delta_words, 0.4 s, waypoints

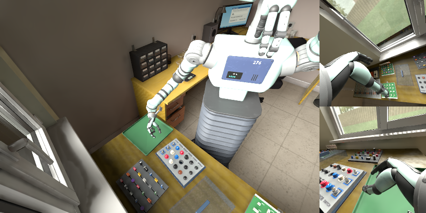R -59 808 561, 54 60 -58, -73 -1 -69, 24, tips 13 14 104, 13 65 106, 5 37 62. L 217 135 329, 0 100 0, 30 0 95, 81, tips 13 10 103, 18 -89 104, 3 -90 105. Base. Camera 875, -3 70 71, 100 5 0

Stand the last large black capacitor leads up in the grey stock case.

R left 72 down 32 away 131 tipnear 6 cw 9 tipright 6 close 1t500500500i500500500m500500500 L right 0 B500500500
